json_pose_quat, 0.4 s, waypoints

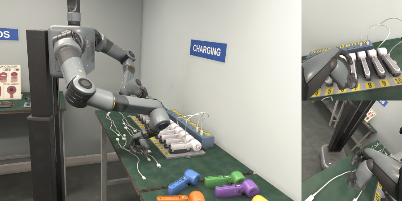R 403 -256 60, -1 -1 -100, -70 72 0, 9, tips 17 29 108, 26 64 109, 6 44 75, -13 41 67. L 490 53 139, 22 -36 -91, -84 -55 2, 15, tips 17 -24 107, 26 -68 109, 6 -44 74, -13 -41 66. Base. Camera 439 -1430 627, 1 97 -25, 100 1 5
{"right": {"position": [0.403, -0.256, 0.060], "rotation": [0.005, 0.375, -0.927, 0.001], "gripper": 0.009, "thumb": [0.017, 0.029, 0.108], "index": [0.026, 0.064, 0.109], "middle": [0.006, 0.044, 0.075], "ring": [-0.013, 0.041, 0.067]}, "left": {"position": [0.490, 0.053, 0.139], "rotation": [0.109, 0.860, -0.463, 0.184], "gripper": 0.015, "thumb": [0.017, -0.024, 0.107], "index": [0.026, -0.068, 0.109], "middle": [0.006, -0.044, 0.074], "ring": [-0.013, -0.041, 0.066]}, "base": [0.000, 0.000, 0.000]}

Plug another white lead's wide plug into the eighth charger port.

{"right": {"position": [0.403, -0.256, 0.053], "rotation": [0.003, 0.382, -0.924, 0.003], "thumb": [0.018, 0.029, 0.108], "index": [0.025, 0.064, 0.109]}, "left": {"thumb": [0.018, -0.024, 0.107]}}
